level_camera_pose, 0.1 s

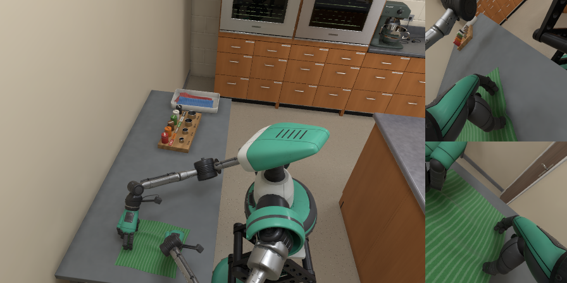R -260 1173 790, -4 100 0, -14 0 -99, 76, tips 15 1 124, 24 92 126, 6 92 125, -10 40 66, -22 39 60. L -66 1176 744, -5 100 2, -8 1 -100, 57, tips 11 -11 124, 22 -85 125, 6 -82 125, -10 -41 65, -21 -39 59. Base. Camera 1190, 4 62 78, 100 -7 0
R435793447496600500486500401076t500500500i500500500m500500500r500500500l500500500 L483794436495600502492501400057t500500500i500500500m500500500r500500500l500500500 B500500500

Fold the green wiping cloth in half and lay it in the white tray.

R435794447496600500486500401076 L484795436496600501492501400057t504500500i501500501
